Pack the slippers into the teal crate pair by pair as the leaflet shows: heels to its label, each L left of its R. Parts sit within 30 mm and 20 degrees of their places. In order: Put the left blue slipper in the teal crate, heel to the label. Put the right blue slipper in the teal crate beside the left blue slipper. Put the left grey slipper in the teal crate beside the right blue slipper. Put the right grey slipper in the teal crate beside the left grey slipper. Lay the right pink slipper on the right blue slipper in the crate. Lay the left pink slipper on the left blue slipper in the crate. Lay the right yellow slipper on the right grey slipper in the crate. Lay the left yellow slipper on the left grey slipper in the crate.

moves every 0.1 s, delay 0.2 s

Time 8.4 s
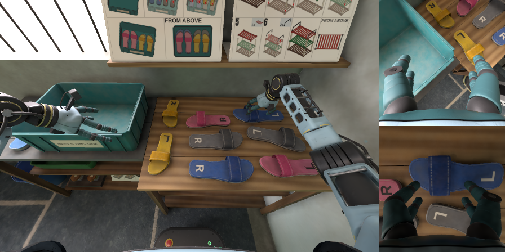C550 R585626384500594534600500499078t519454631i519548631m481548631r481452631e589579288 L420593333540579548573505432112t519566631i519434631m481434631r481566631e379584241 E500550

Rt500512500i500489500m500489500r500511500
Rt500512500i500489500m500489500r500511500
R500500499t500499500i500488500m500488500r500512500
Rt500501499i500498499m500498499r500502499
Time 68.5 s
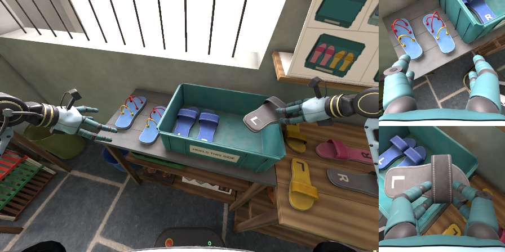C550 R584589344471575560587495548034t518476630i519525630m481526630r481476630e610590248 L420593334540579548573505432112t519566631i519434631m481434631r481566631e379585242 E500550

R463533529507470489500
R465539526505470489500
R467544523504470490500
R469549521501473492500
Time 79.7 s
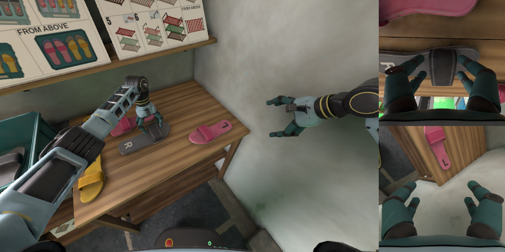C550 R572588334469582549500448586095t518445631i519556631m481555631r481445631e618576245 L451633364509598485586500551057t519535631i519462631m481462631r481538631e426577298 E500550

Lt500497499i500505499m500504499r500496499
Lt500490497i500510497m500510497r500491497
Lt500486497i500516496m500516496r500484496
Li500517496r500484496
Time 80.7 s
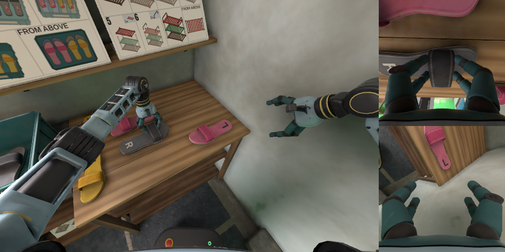C550 R572588334469582549500448586095t518445631i519556631m481555631r481445631e618576245 L451633364508599486586500551043t519528631i519469631m481470631r481528631e426577298 E500550

hold
hold
L498496497502500499500
L496491495504500498500e488510492
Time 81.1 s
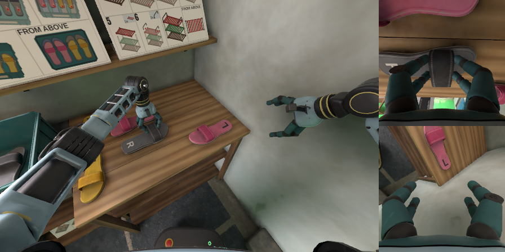C550 R572588334469582549500448586095t518445631i519556631m481555631r481445631e618576245 L451633364508599486586500551041t519528631i519470631m481471630r481527630e426577298 E500550

L492484490507498496500
L487477485510496495500
L481467480510492494500
L475458475509489493500
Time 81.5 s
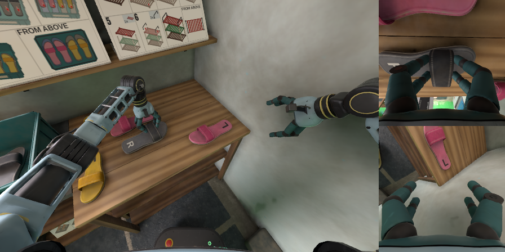C550 R572588334469582549500448586095t518445631i519556631m481555631r481445631e618576245 L449630363511599492585495552040t519527630i519471631m481471630r481527630e421581295 E500550

L470450473505485493500e453494476
L467446472501483494500e449477479
L465445471498482494500e448465479
L463446469496482495500e452462477
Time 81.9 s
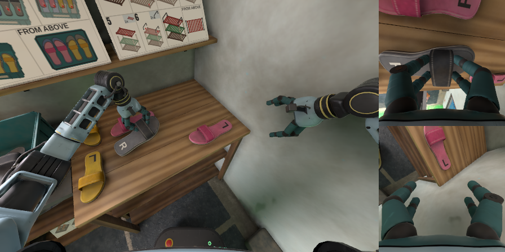C550 R572588334469581549500448586095t518445631i519556631m481555631r481445631e618577245 L441615355519598505576482562039t519526630i519472631m481472630r481526630e405585285 E500550

L461447467497482495500e455461472
L459449466498482495500e460465467
L457450464500483495500e464470461
L456452463501484496500e468470457
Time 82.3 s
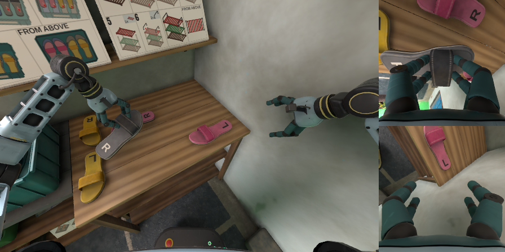C550 R572588334469582549500448586095t518445631i519556631m481555631r481445631e618576245 L429597345523597509560479577038t519526630i519472631m481472630r481526630e388573277 E500550

L456455463503485496500e471469451
L458459464504486496500e474462444
L465467470504489497500e481460449
L475475477503493498500
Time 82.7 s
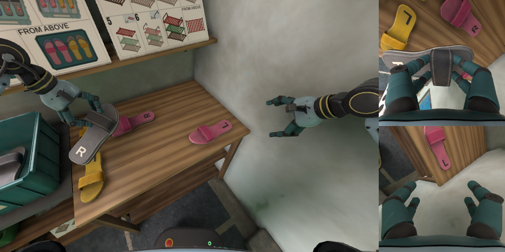C550 R572588335469582549500448586095t518445631i519556631m481555631r481445631e618576245 L416583335525596515545475586037t519526630i519472631m481472630r481526630e375562262 E500550

L486485487502496498500
hold
L498497498
L499498499499500500500
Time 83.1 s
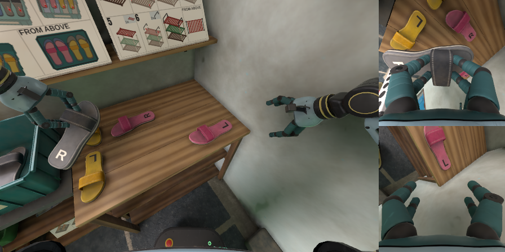C550 R572588335469582549500448586095t518445631i519556631m481555631r481445631e618577246 L406574327526594523535469589037t519525630i519473630m481473630r481525630e370549246 E500550

hold
L500499498
B499501500
B496507500
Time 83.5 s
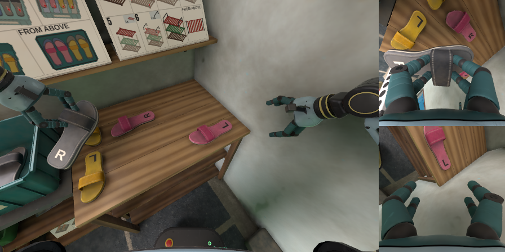C550 R572588335469582549500448586095t518445631i519556631m481555631r481445631e618576245 L405573326526594522534470589036t519525630i519473630m481473630r481525630e370548245 E500550

B489519500
B482533500
B476543500
B473549500
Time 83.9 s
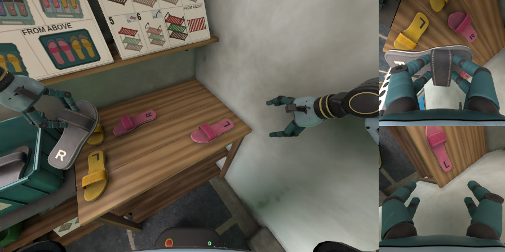C550 R571589334469582549500449586095t518445631i519556631m481555631r481445631e618576245 L405573326525594522535470589036t519525630i519473630m481473630r481525630e369548245 E500550

B472550500
B475546500
B479538501
B485527501
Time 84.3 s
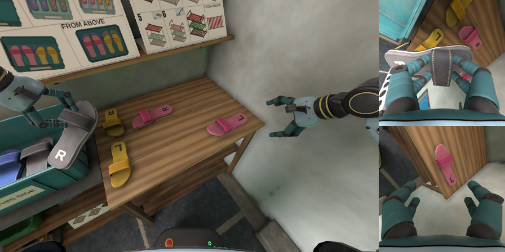C550 R572588335470582549500448586095t518445631i519556631m481555631r481445631e622577247 L406574326526594522534470589036t519525630i519473630m481473630r481525630e373548247 E500550

B493513500
hold
hold
hold
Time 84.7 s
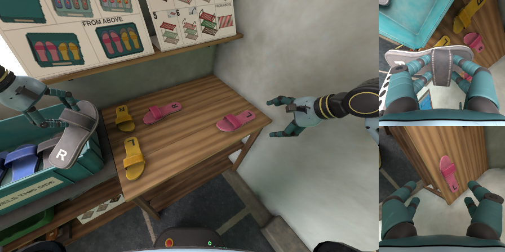C550 R573587335470582549500448585095t518445631i519556631m481555631r481445631e620577246 L406574327526594522534469589036t519525630i519473630m481473630r481525630e372549247 E500550

hold
hold
hold
hold
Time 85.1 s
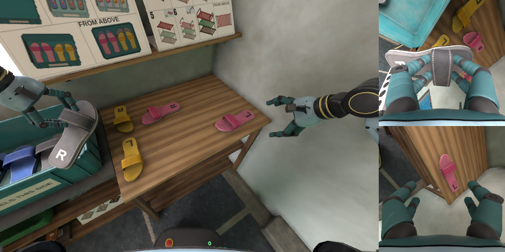C550 R572588335469582549500448586095t518445631i519556631m481555631r481445631e618576245 L405573326526594522535470589036t519525630i519473630m481473630r481525630e369548245 E500550

hold
L486501499500504504500
L470503498500509508500
L452506499499512512500
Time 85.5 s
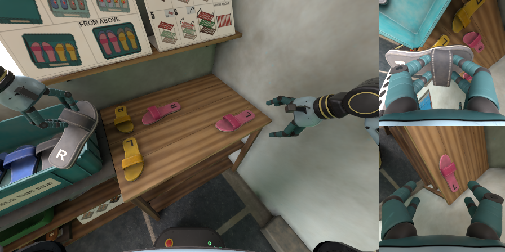C550 R572588335469582549500448586095t518445631i519556631m481555631r481445631e618576245 L405574326526594522535470589036t519525630i519473630m481473630r481525630e370548245 E500550

L442510501499513514500
L435515503498511515500
L433519506498507514500
L435526509499499512500
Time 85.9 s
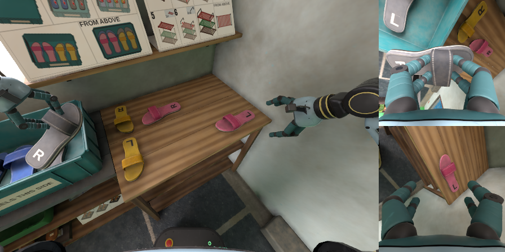C550 R572588335469582549500448586095t518445631i519556631m481555631r481445631e618577246 L389576327516597518550476583036t519525630i519473630m481473630r481525630e370548245 E500550

L440533513500490509500
L451539517501479504500
L464542520503470499500m500511497r500492498
L478542521505464495500
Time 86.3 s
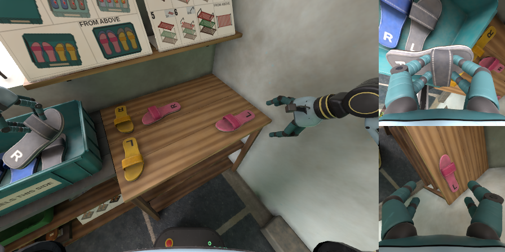C550 R572588335469582549500448586095t518445631i519556631m481555631r481445631e618577246 L366586331504598517550483585036t519525630i519473630m481473630r481525630e370550247 E500550

L489540520505461492500
L497538519505461490500
L503539518505461488500
L507542517503462488500
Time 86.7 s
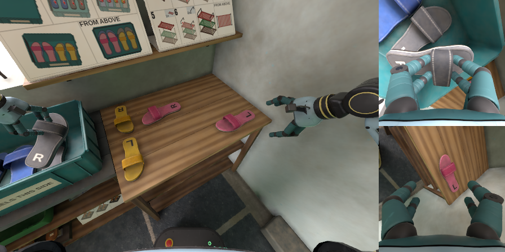C550 R572588335469582549500448586095t518445631i519556631m481555631r481445631e619576245 L359599338503598522517478596036t519525630i519473630m481473630r481525630e371557251 E500550

L508546515501464488500
L506547513495471490500
L504545511490480491500
L501538510487489493500
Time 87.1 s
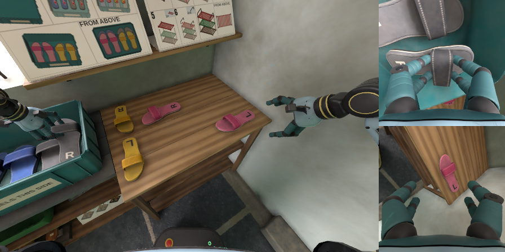C550 R572588335469582549500448586095t518445631i519556631m481555631r481445631e618577245 L360616345506596527465477591036t519525630i519473630m481473630r481525630e373563254 E500550

L501530509487495494500
L500522507490498495500t500493498m500511498
L501514505492500496500m500510498
L501507503
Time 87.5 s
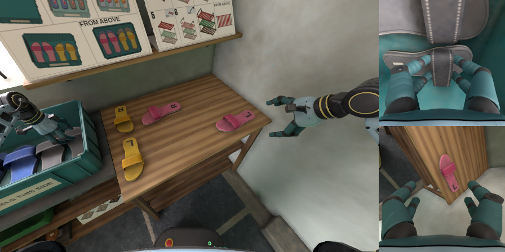C550 R572588335469582549500448586095t518445631i519556631m481555631r481445631e619576245 L360628347512598515452492587036t519525630i519474630m481474630r481525630e381571267 E500550

L501503501498500500500
hold
hold
hold
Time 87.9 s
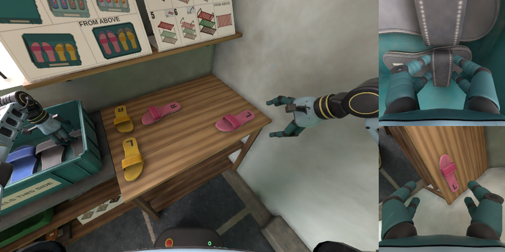C550 R572588334469582549500448586095t518445631i519556631m481555631r481445631e618576245 L360632349516598508452501588035t519525630i519474630m481474630r481525630e386571276 E500550

hold
hold
L501498499
L502499499
hold
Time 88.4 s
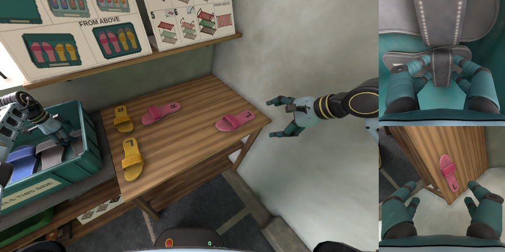C550 R572588335469582549500448586095t518445631i519556631m481555631r481445631e618577245 L360632349515599508452500588035t519525630i519474630m481474630r481525630e386571276 E500550

L501499499
hold
hold
L501498499t500495499i500508498m500507499r500494499
Lt500498500i500503500m500502500r500498500
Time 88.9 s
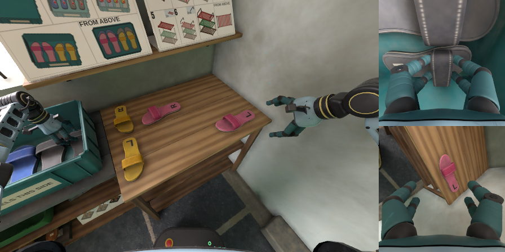C550 R572588335469582549500448586095t518445631i519556631m481555631r481445631e618576245 L360632349515599508452500588035t519525630i519474630m481474630r481525630e386571276 E500550

L501497499t500501500i500499500m500499500r500501500
Lt500503500i500497500m500497500r500503500
L500496499t500505500i500495500m500495500r500505500
L500496498501500500500t500518500i500482500m500482500r500518500
L501493497503500501500t500528500i500473500m500473500r500530500
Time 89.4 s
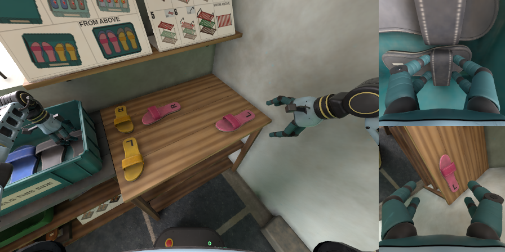C550 R572588335469582549500448586095t518445631i519556631m481555631r481445631e618576245 L361632349515599508452500588040t519528630i519471630m481472631r481528630e386571276 E500550

L502489495506500503500t500524500i500477500m500477500r500525500
L504477491511500505500t500513500r500515500
L507465488515501505500i500494500m500494500
L512451485517502503500
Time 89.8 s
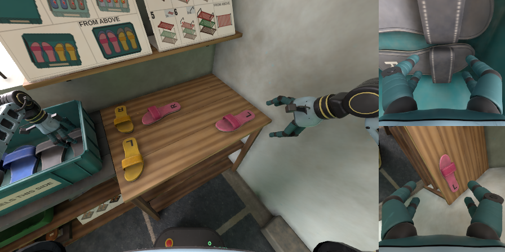C550 R572588334469582549500448586095t518445631i519556631m481555631r481445631e618577245 L361629348513598513452495587090t519554631i519448631m481448631r481553631e383571272 E500550

L518442485518505501500
L529439488516509499500
L540441493514514498500
L552448499510518498500
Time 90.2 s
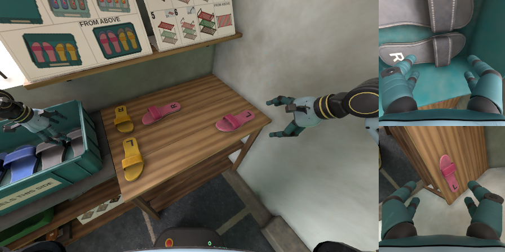C550 R572588335469582549500448586095t518445631i519556631m481555631r481445631e619577245 L363615345508595530454477586095t519555631i519444631m481445631r481556631e373564253 E500550

L560456504508521500500
L565467510507523504500
L566477515507524508500
L566488521507523513500
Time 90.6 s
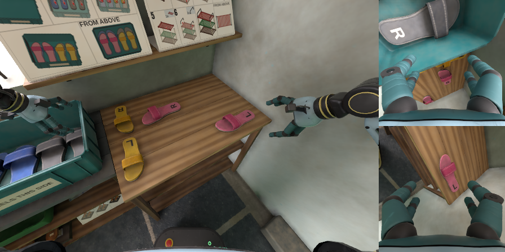C550 R572588335469582549500448586095t518445631i519556631m481555631r481445631e618576246 L382596345516590541473464589095t519555631i519444631m481444631r481556631e370551246 E500550

L565498525507522516500
L564507529507521519500
L562513531506520521500
L559518533505520523500
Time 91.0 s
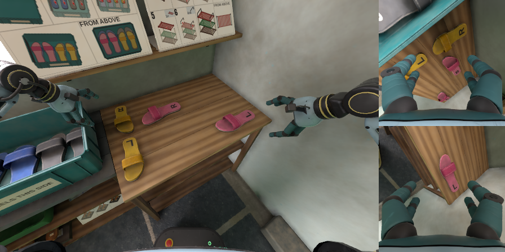C550 R572588335469582549500448586095t518445631i519556631m481555631r481445631e618576246 L402592351514589543501457590095t519555631i519444631m481444631r481556631e374564256 E500550

L556522533504520524500
L554526534502521525500
L552529534500522525500
L550531534497523524500
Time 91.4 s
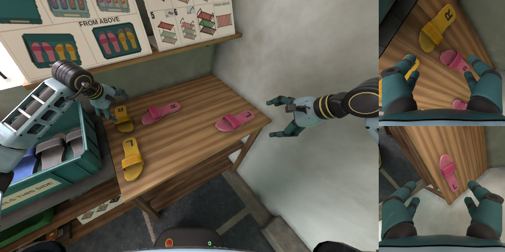C550 R572588335469582549500448586095t518445631i519556631m481555631r481445631e618576245 L424599364500589546538458582095t519555631i519444631m481444631r481556631e385573274 E500550

L547532534494524523500
L544533533493524522500
L541533531492523521500
L534529525493519518500
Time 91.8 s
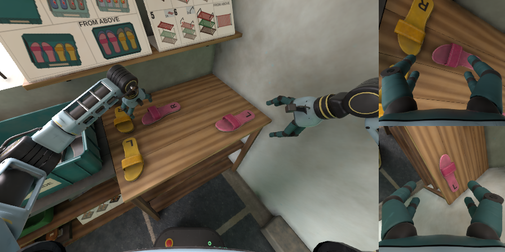C550 R572588335469582549500448586095t518445631i519556631m481555631r481445631e618576245 L439608374488589544566474571095t519555631i519444631m481444631r481556631e402575289 E500550

L526524518494515513500
L514515509497509508500
L505507503499505503500
L499503500
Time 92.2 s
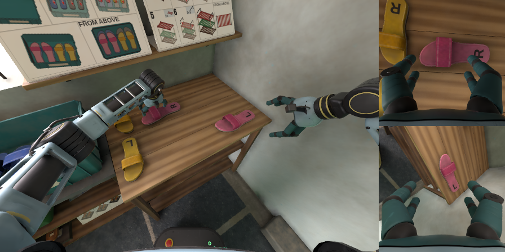C550 R572588334469582549500448586095t518445631i519556631m481555631r481445631e618576245 L453619385477589539585499552095t519555631i519444631m481444631r481556631e421573299 E500550

hold
L498501499
hold
hold
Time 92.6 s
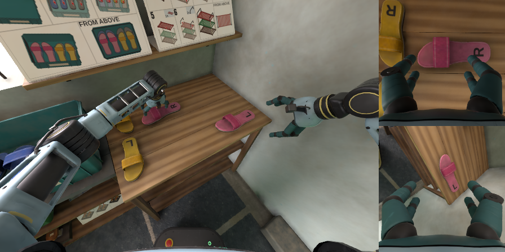C550 R572588334469582549500448586095t518445631i519556631m481555631r481445631e618577245 L454620385477589539587500550095t519555631i519444631m481444631r481556631e424572300 E500550

L498500499
L497501498
hold
hold
hold
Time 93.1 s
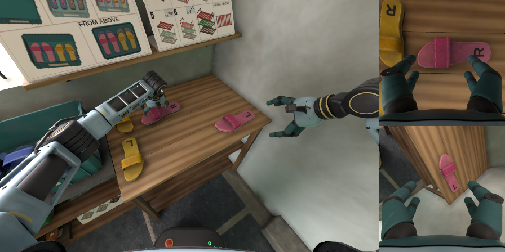C550 R572588334469582549500448586095t518445631i519556631m481555631r481445631e618577245 L454621385477589539587500550095t519555631i519444631m481444631r481556631e423573300 E500550

L498517503500499500500t500493500i500506500m500506500r500494500
L497534506500497500500t500487500i500512500m500512500r500488500
L496542507t500487500i500512500m500512500r500488500
L496535505t500487500i500512500m500512500r500488500
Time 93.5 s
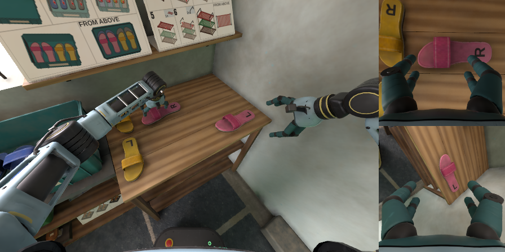C550 R572588334469582549500448586095t518445631i519556631m481555631r481445631e618577245 L453622385477589539586500550093t519554631i519445631m481445631r481555631e424573300 E500550

L496522502t500488500i500512500m500512500r500488500
L497510500t500488500i500512500m500512500r500488500
Lt500488500i500512500m500512500r500488500
Lt500488500i500512500m500512500r500488500
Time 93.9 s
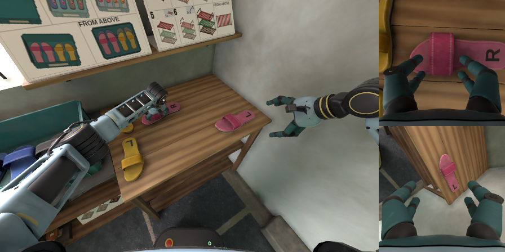C550 R572588334469582549500448586095t518445631i519556631m481555631r481445631e618576245 L452634388476589538585500552066t519540631i519457631m481457631r481543631e429576299 E500550

Lt500498500i500512500m500512500r500488500
Lt500499499i500503499m500503499r500497499
Lt500494498i500508498m500509498r500494498
Lt500489497i500513496m500514496r500487496
